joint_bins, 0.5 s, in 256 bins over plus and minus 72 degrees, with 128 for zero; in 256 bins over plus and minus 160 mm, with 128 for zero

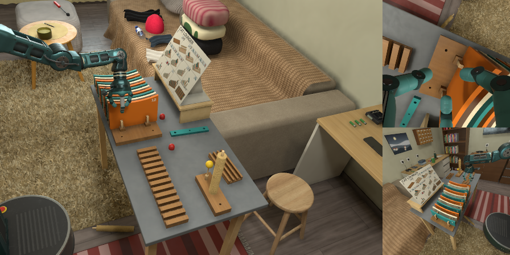R joints -11 49 36 -37 -98 -72, 597 43 990, 0 1 -100, 14 99 1, 46, tips 0 -32 153, 27 16 153, -27 16 153. Torso joints 838. Base. Camera 283 -1204 2014, 37 65 -66, 91 -41 11

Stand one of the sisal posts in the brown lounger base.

130 102 178 137 163 44 78 128 129 128 126 127 128 129 127 128 128 128 128 128
